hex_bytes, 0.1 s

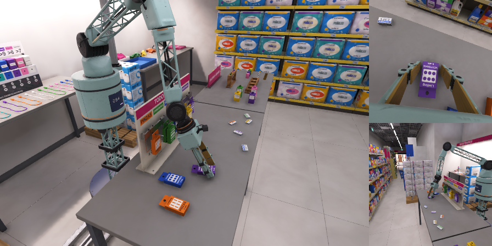R 113 692 774, 46 88 -9, -17 0 -98, 74. Base. Camera 1574, -1 50 87, 100 1 0

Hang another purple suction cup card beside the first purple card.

800800800800800800B34800800800
